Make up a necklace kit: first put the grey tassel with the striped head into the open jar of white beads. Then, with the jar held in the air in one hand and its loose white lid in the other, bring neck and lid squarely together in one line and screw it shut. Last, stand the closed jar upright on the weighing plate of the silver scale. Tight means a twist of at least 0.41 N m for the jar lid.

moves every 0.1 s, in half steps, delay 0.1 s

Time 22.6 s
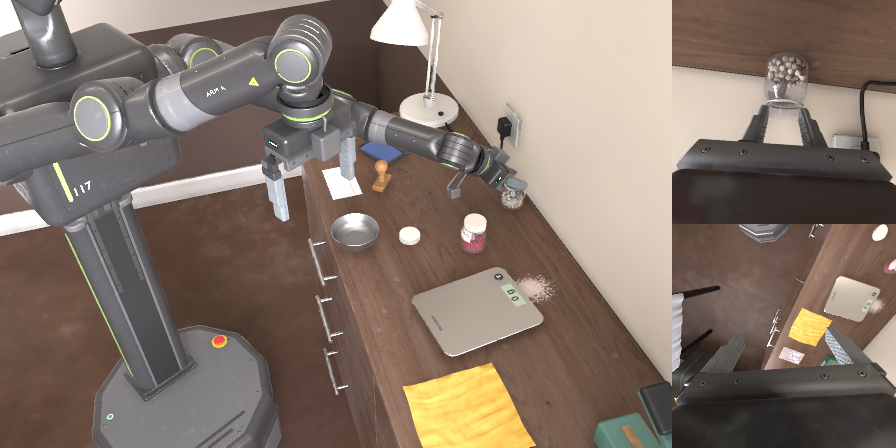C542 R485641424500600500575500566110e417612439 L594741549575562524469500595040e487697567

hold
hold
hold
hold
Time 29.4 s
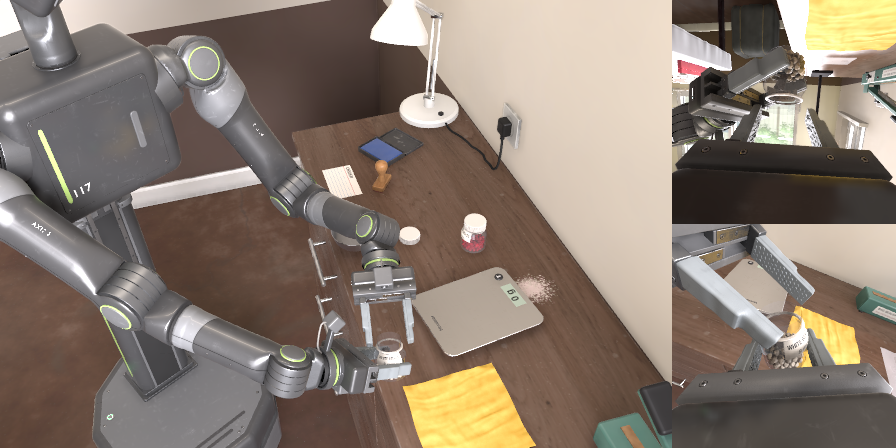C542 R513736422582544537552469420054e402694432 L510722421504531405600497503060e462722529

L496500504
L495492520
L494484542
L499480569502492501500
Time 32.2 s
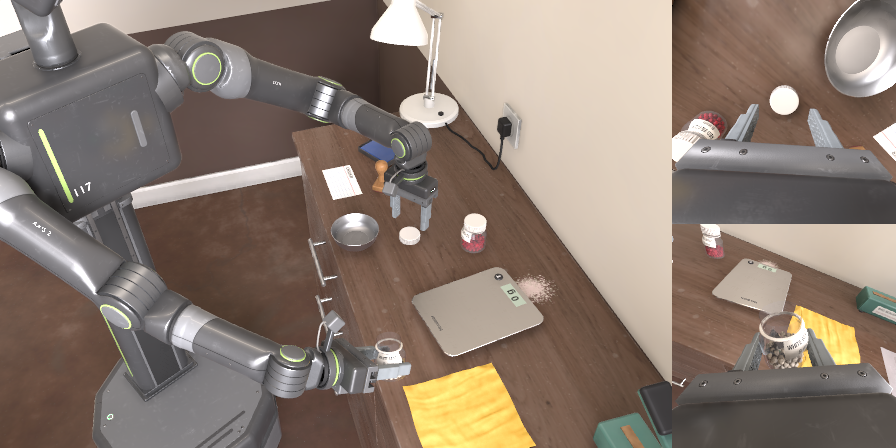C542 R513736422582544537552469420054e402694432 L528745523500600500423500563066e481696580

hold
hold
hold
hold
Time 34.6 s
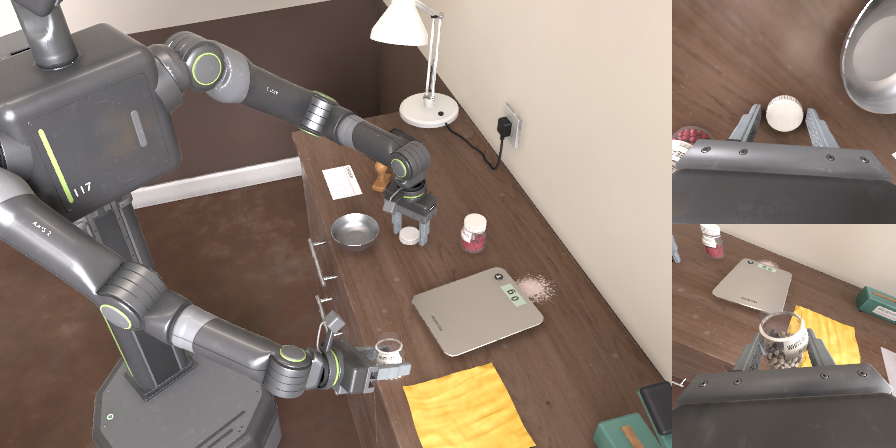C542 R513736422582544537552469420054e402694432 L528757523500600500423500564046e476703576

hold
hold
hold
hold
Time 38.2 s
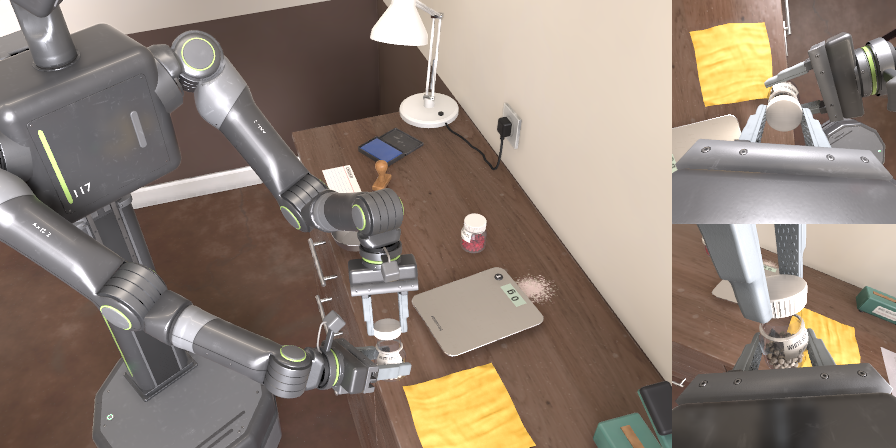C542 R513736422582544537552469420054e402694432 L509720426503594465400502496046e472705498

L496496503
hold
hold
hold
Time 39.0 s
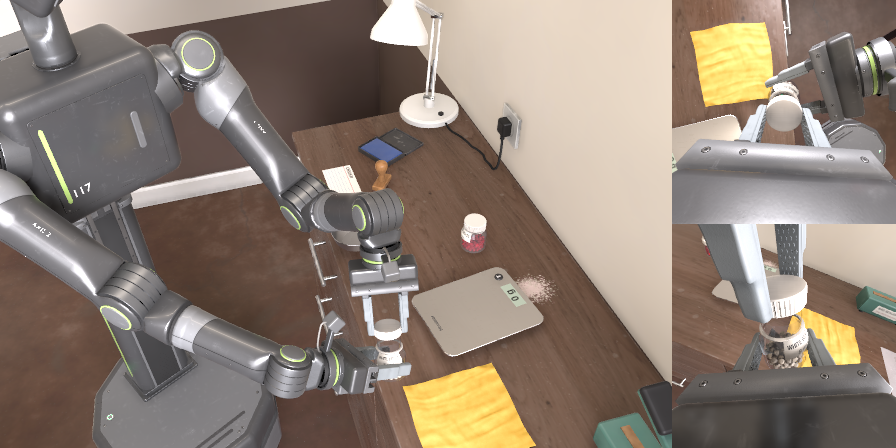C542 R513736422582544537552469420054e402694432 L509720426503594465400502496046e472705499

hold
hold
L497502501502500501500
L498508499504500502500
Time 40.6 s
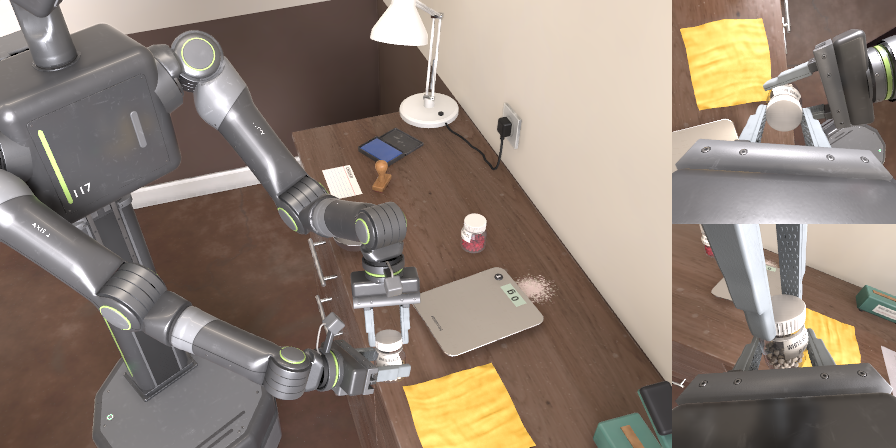C542 R513737422582544537552470420054e402694432 L509725424502594467400501496046e471705497

L497502501501524489500
L497502501502552479500
L497500501504578470500
L497500501504594466500
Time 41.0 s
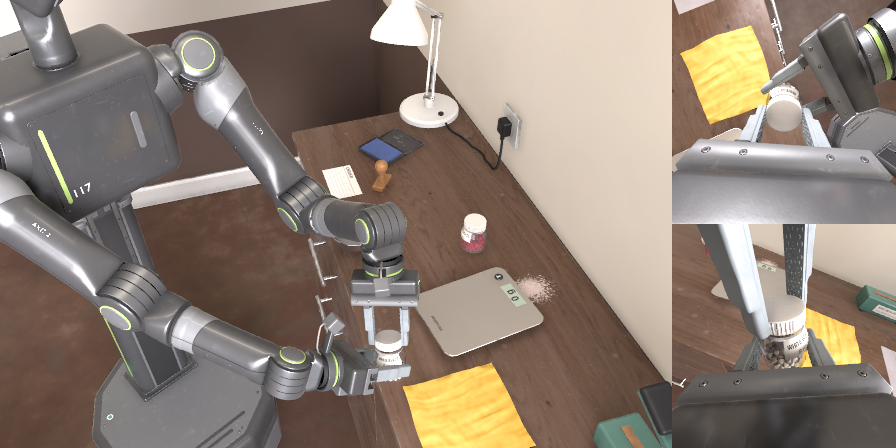C542 R513737422582543537552470420054e402694432 L509725424502594467406513531046e471705497

L497500501503602463500
L497500501504604462500
L496500503504604462500
L496500503504606462500
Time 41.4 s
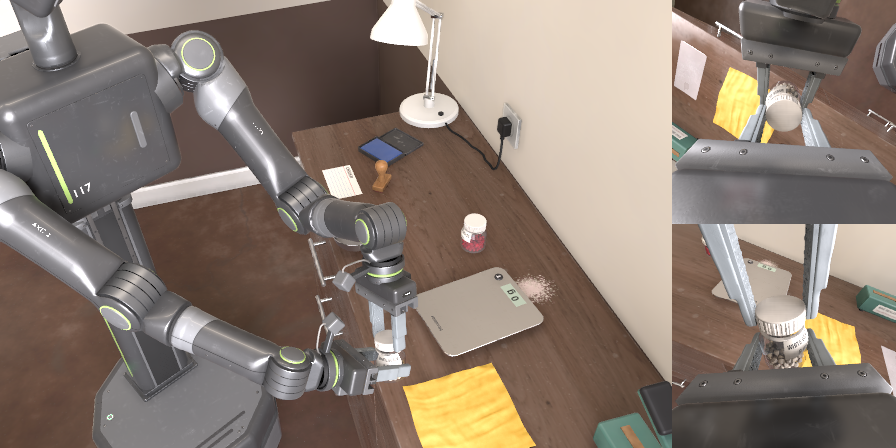C542 R513737422582543537552470420054e402694432 L509725424502594467460531586045e471705497

L496502503504606462500
L496500503506604462500
L496500503506604462500
L496500503506604462500
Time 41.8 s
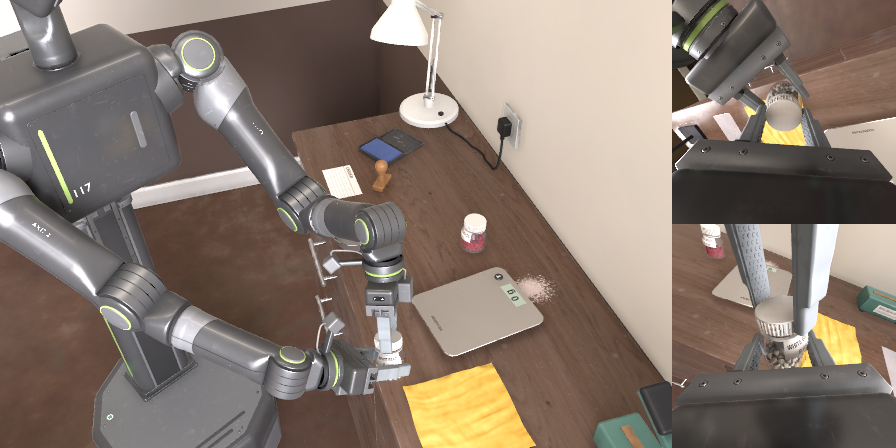C542 R513736422582543537552470420054e402694432 L509725424502594467541529586045e471706497

L496500503506604462500
L496500503506604462500
L496500503506604462500
L498500504504604462500
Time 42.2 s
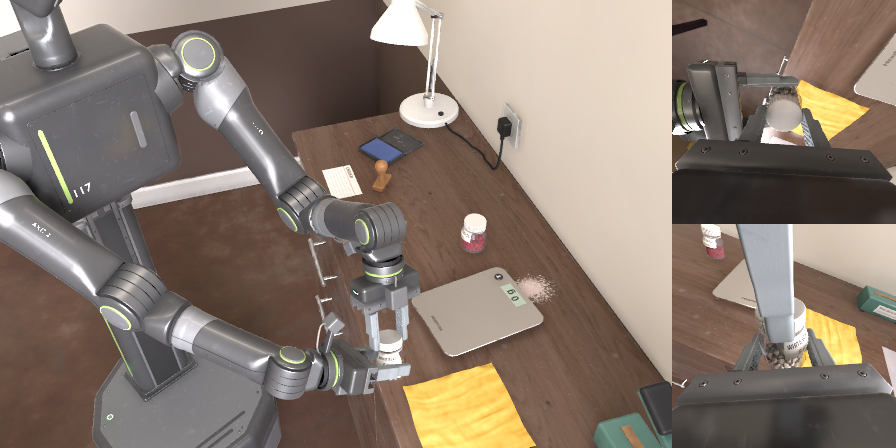C542 R513736422582543537552470420054e402694432 L509725424502594467595509530045e471705497

L498500504504604462500
L498500504506604462500
L498500504506604461500
L498500504505604460500
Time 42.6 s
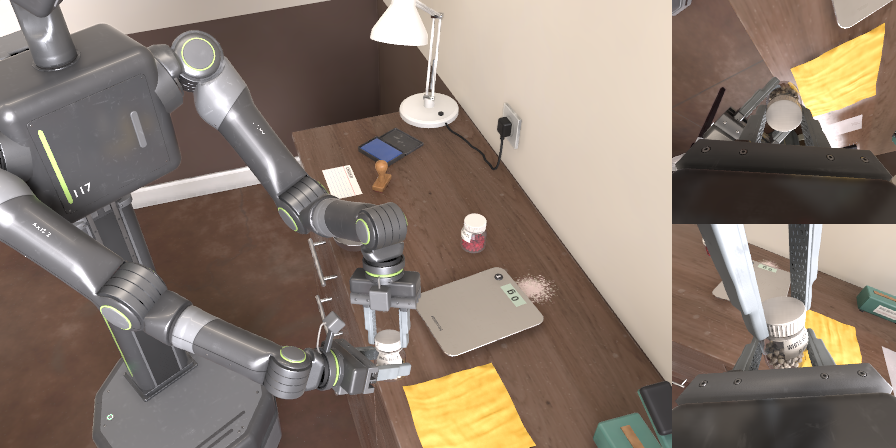C542 R513736422582543537552470420054e402694432 L509725424502594467587482454045e471705497

L498500504504604462500
L498500504504602462500
L498500504504586466500
L498500504505566473500
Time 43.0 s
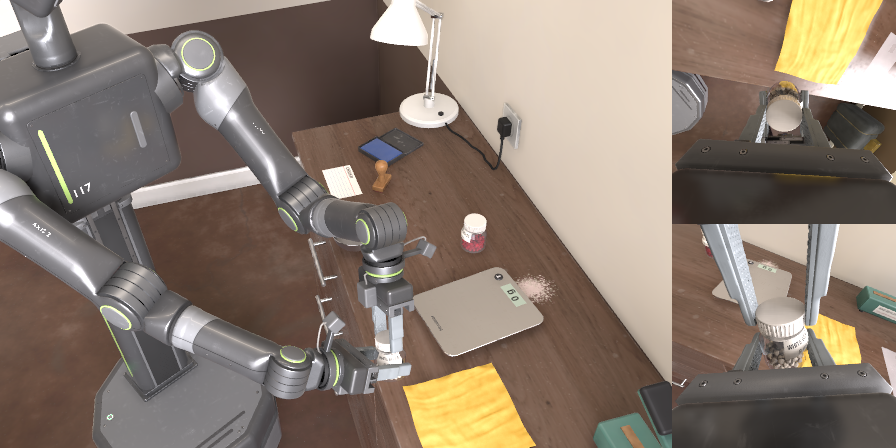C542 R513736422582543537552470420054e402694432 L509725424502594466528467410046e471706498

L499500502504548479500
L499498502503534486500
L498498504501524489500
L498498504503518490500
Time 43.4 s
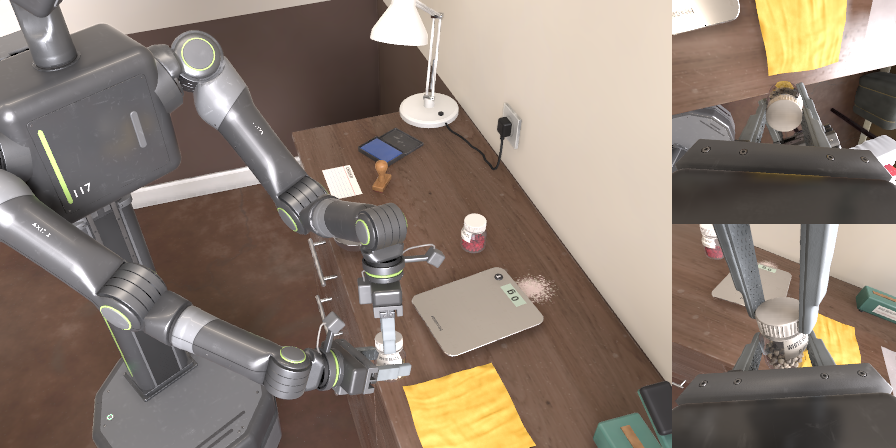C542 R513736422583542535550469419054e401695433 L509725424502594466501466406046e471705497

L496500504502514492500
L496500504503512495500
hold
hold
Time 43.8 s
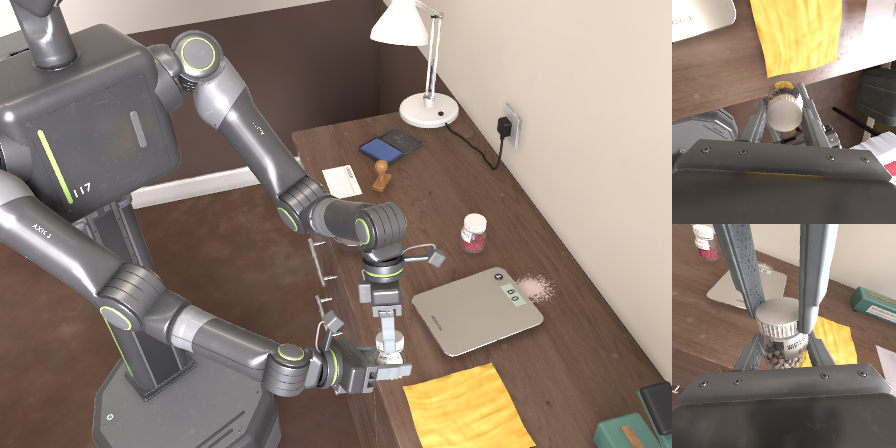C542 R514736422585541534548468418054e401696433 L509725424502594466498466406046e471705497

hold
hold
R489486508499490502526 L494502504
hold
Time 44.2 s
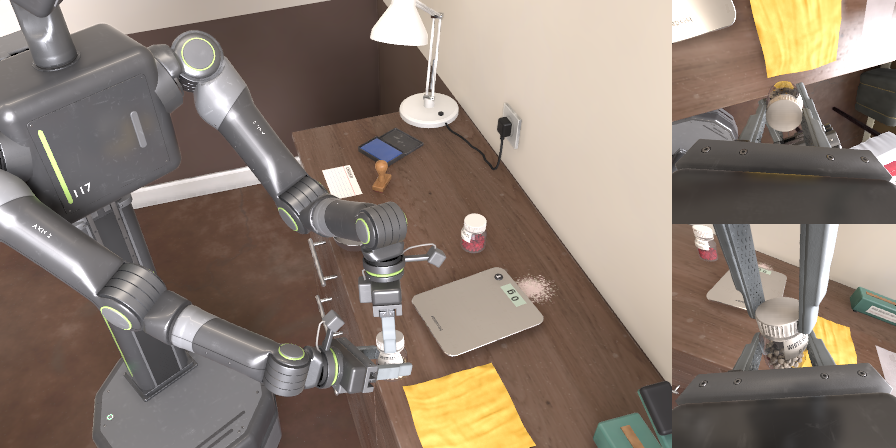C542 R514736422585541534548468418054e401696433 L510725424503594466498466406046e471705497

hold
hold
hold
hold
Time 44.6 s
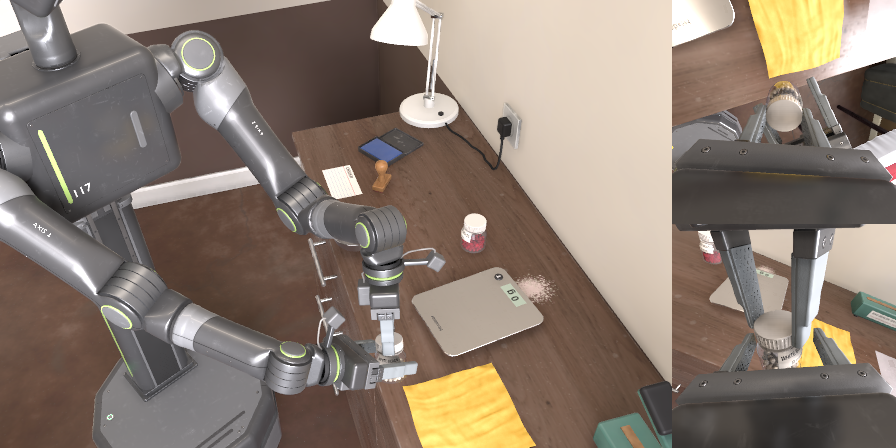C542 R514734423583542536551468420080e402695433 L509727424502595468493468405046e470706497

R486500502 L498486504
R475494496 L513486513
R460490486 L532486525499498497500
R441486475 L553484542498494490500
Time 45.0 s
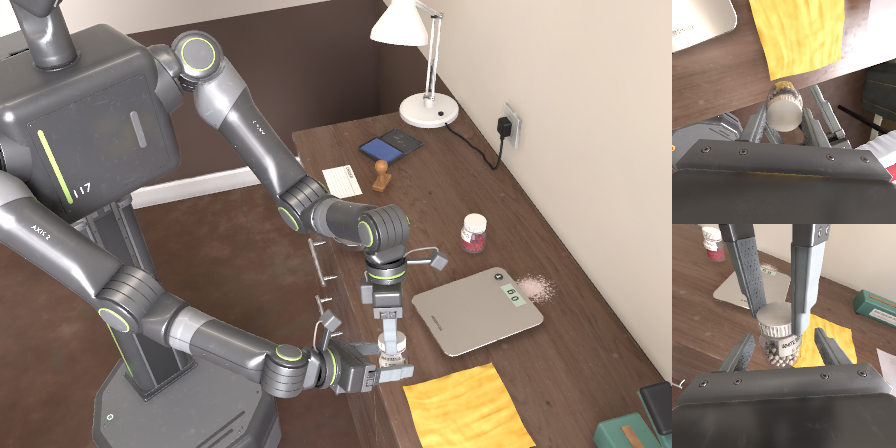C542 R510734420583542537552468420080e398699433 L513727426503595468494468405046e473705499

R429482468 L570478556499486479500
R434482471 L575480560498478468500
R452486480 L571482558497474462500
R474492489 L569494564504472479500
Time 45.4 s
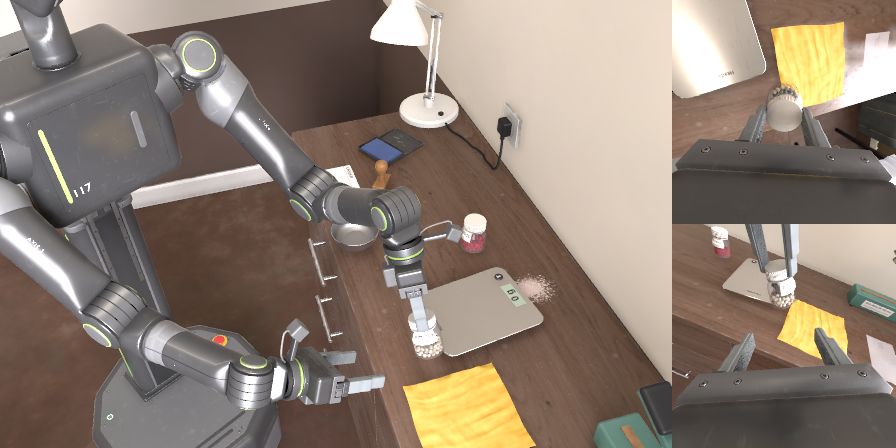C542 R497731414583542537552468420080e389708433 L528726438526591469501467406046e476708509

L569500566512472504500
L570508569518474522500
L569516571520476530500
L563516566522476531500
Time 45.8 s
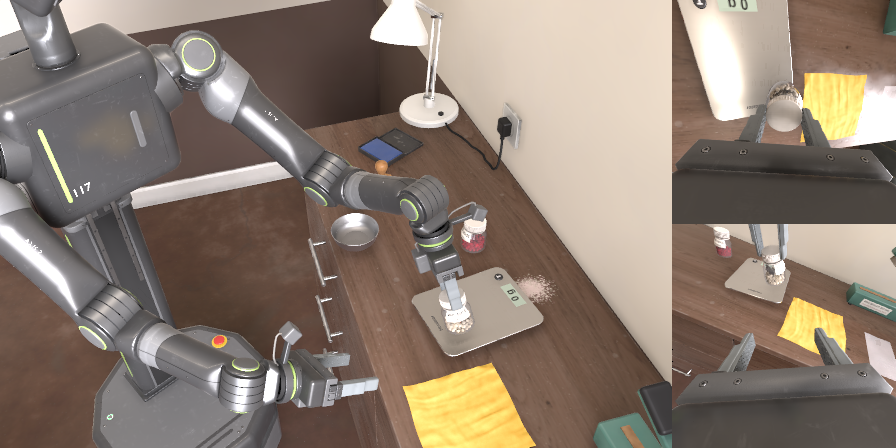C542 R497731414583542537552469421080e389709433 L544730452518597485522481404046e487699513

L552514557521478529500
L533508541517484520500
L515506523510490512500
L504506511505496507500
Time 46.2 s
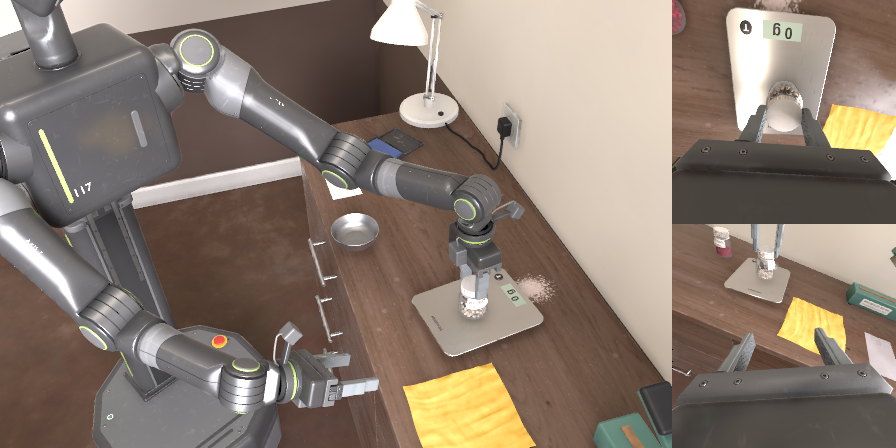C542 R497731414583542537552469421080e388709433 L553735461503600498536497407046e493687508

L497506505504500504500
L495502502
L495494502500500500500
hold
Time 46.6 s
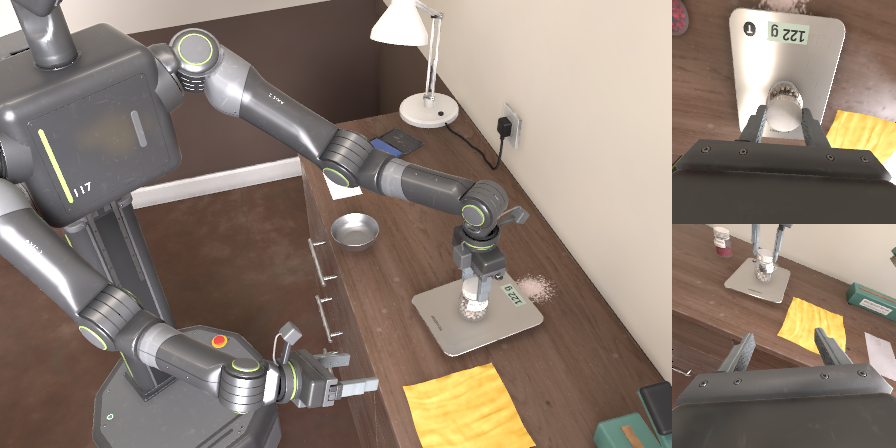C542 R497731414583542537552468421080e388709433 L553737462500600500536500407046e494685507

hold
hold
hold
R495496502
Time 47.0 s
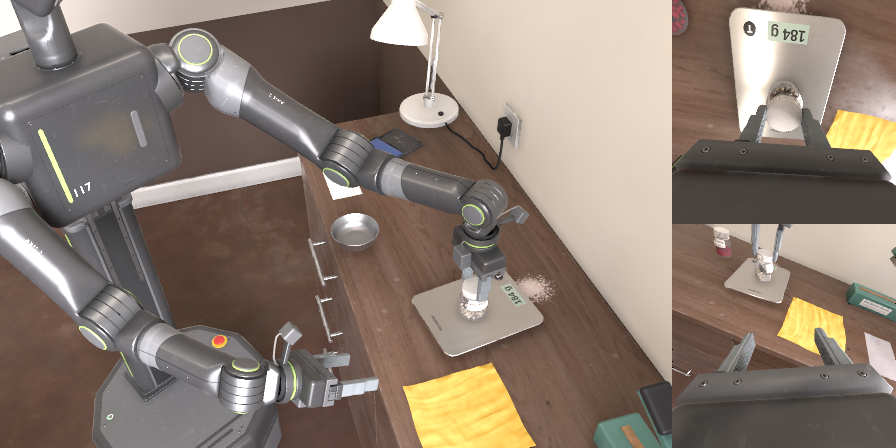C542 R497731414583542537552468421080e389709433 L553737462500600500536500407046e494685507

R492494503
R492494503
hold
hold
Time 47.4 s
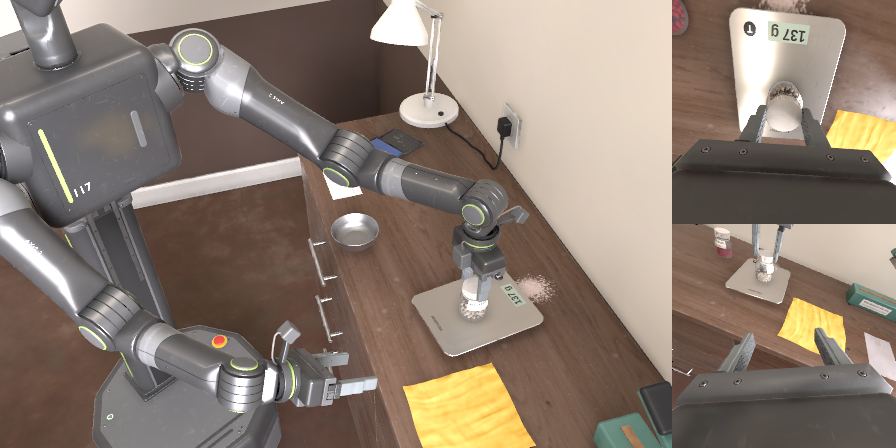C542 R496730414583542537552468421080e388709433 L553737462500600500536500407046e494685507

hold
hold
L495494502500500500526
hold
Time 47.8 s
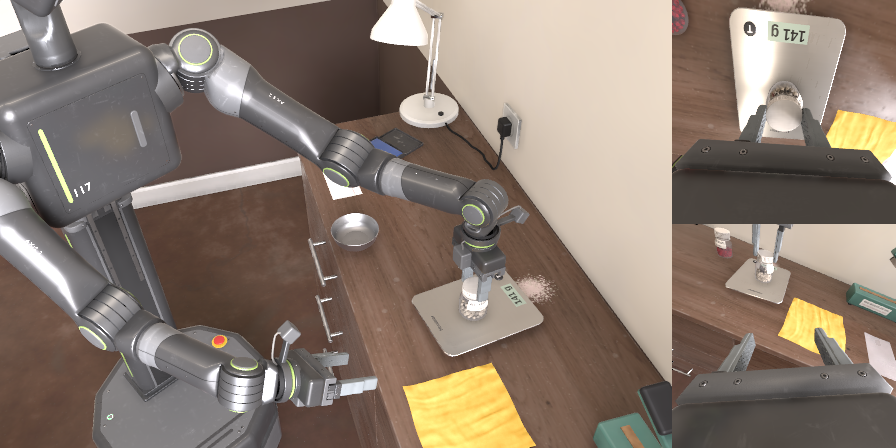C542 R496730414583542537552468421080e388709433 L553737462500600500536500407046e494685507

hold
hold
hold
hold
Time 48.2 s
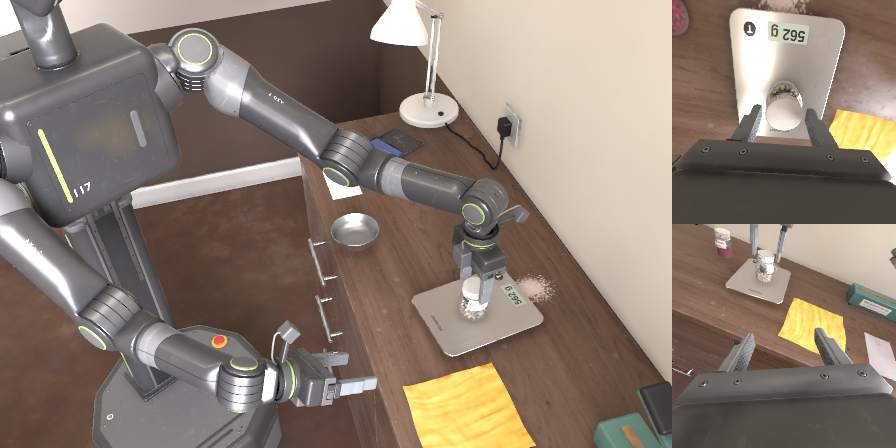C542 R496730414583542537552468421080e388709433 L553736462500600500536500407071e494685507

hold
hold
L495494502499500497500
L492476503495500488500
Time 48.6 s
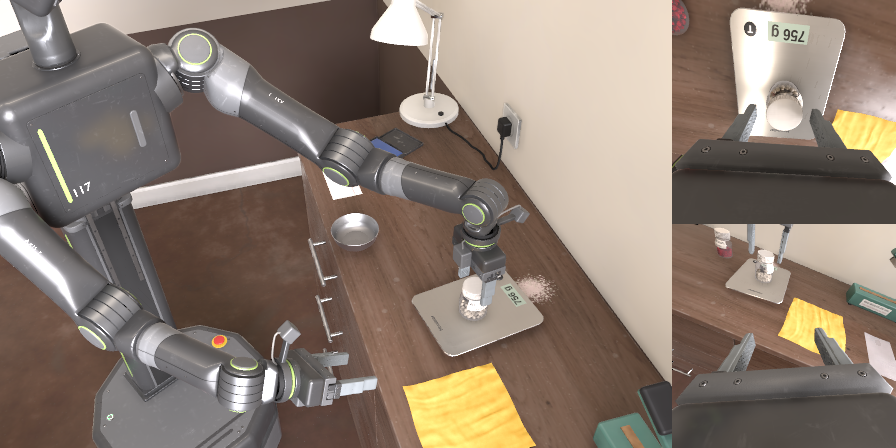C542 R496730414583542537552468421080e388709433 L553736462502600499536499407072e494686507

L487456509488500480500
L471448517485500477500
L459448524486500475500
L456452525486500475500
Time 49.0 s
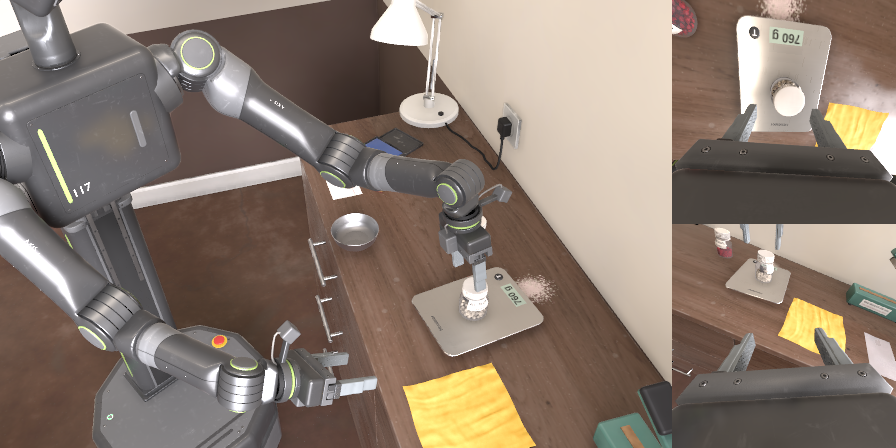C542 R496730414583542537552468421080e388709433 L548726465518598490535484407072e490697521

L461458520487500478500
L470468516490500484500
L482484509495500493500
hold
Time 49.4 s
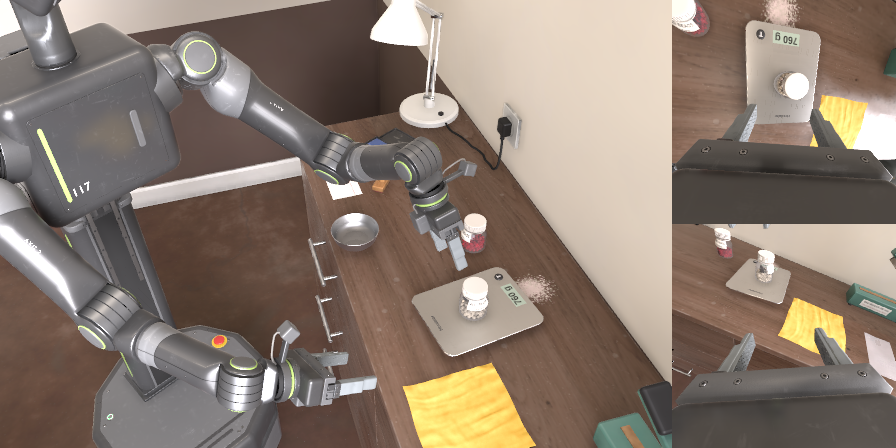C542 R496730414583542537552468421080e388709433 L542720469530594483532473409072e488703531

hold
hold
L497496501
hold
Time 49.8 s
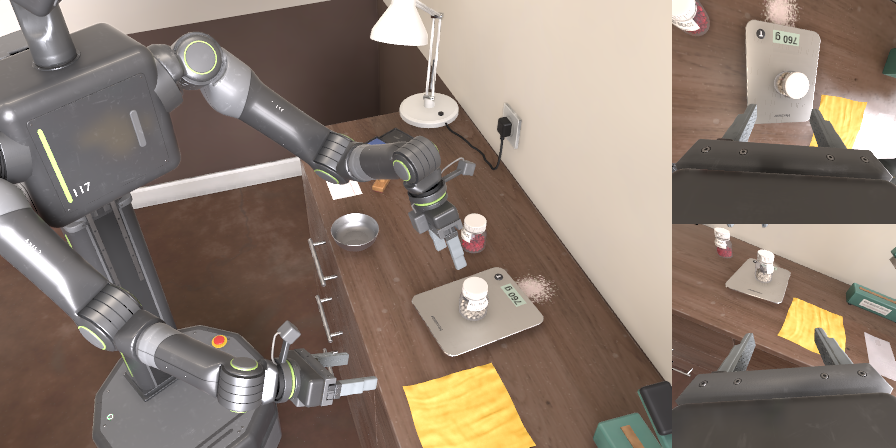C542 R496730414583542537552468421080e388709433 L542720468530594483532473409072e488703531

hold
hold
hold
hold
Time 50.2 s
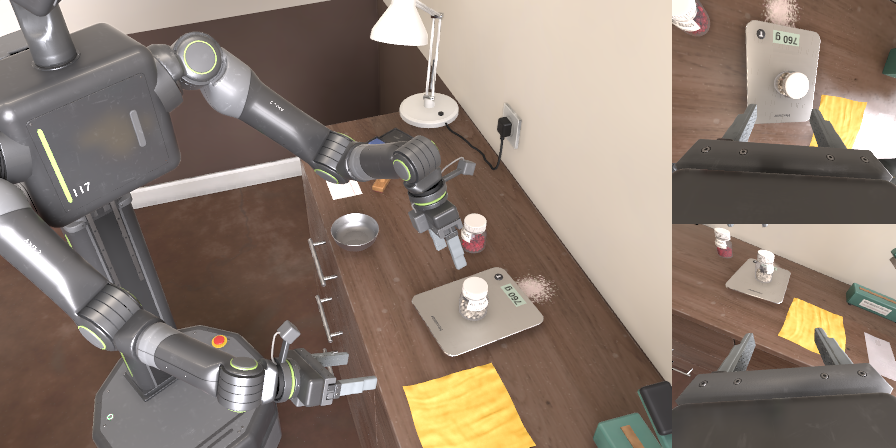C542 R496730414583542537552468421080e388709433 L542720468530594483532473409072e488702531

hold
hold
hold
hold
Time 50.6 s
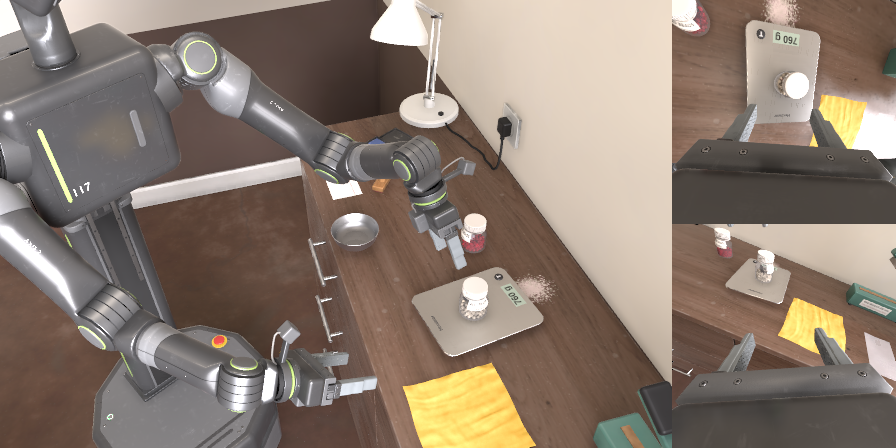C542 R496730414583542537552468421080e388709433 L542720468530594483532473409072e488702531

hold
hold
hold
hold
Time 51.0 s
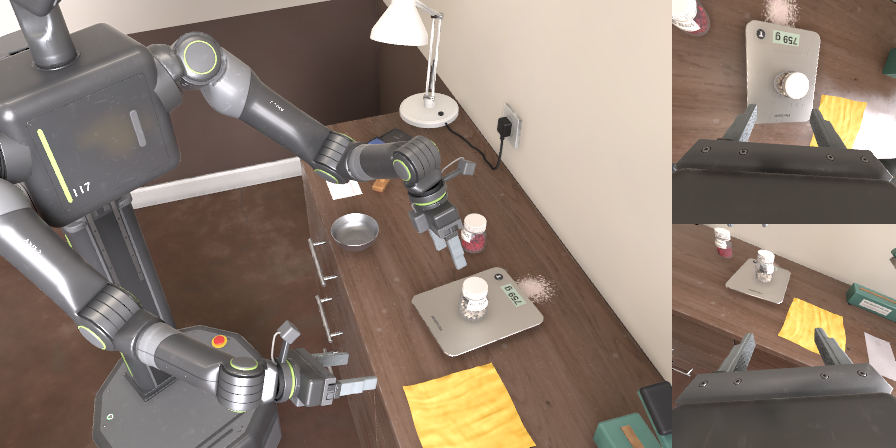C542 R496730414583542537552468421080e388709433 L542720468530594483532473409072e488702531

hold
hold
hold
hold
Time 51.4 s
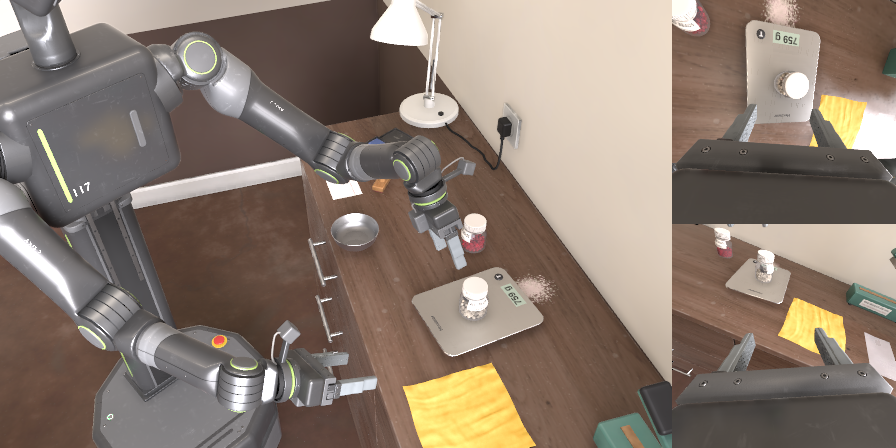C542 R496730414583542537552468421080e388709433 L542720468530594483532473409072e488702531

hold
hold
hold
hold
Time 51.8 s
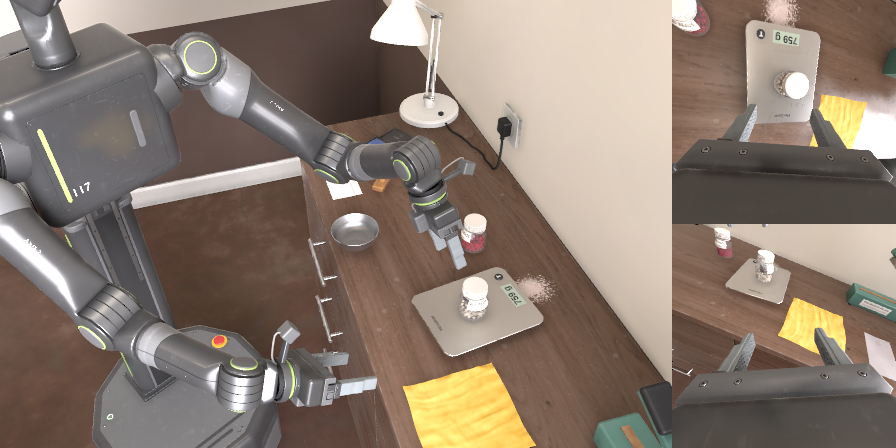C542 R496730414583542537552468421080e388709433 L542720468530594483532473409072e488702531

done
